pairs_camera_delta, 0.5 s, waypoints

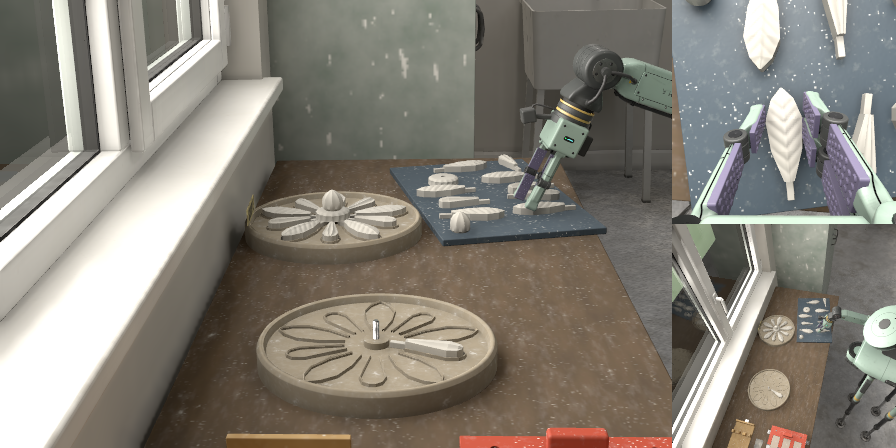R 341 -49 1842, -40 87 28, -1 -31 95, 35. Base. Camera 582, -3 -95 -31

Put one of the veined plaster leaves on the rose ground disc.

position x=-16 y=-43 z=-22 rotation rx=+4.5 ry=-2.9 rz=-2.9 grip=-10 | base forward=+0 left=+0 turn_left=+0.0
